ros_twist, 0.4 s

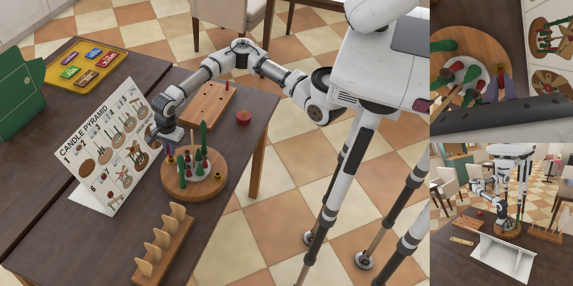R 718 209 91, 0 0 -100, 100 0 0, 13. Base. Camera 185 992 1146, 28 -62 -73, -91 -41 0

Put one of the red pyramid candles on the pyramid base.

twist: {linear: {x: 0.000, y: 0.001, z: -0.019}, angular: {x: -0.01, y: 0.02, z: 0.00}}
gripper: {position: 0.000}
cmd_vel: {linear: {x: 0.000, y: 0.000}, angular: {z: 0.000}}
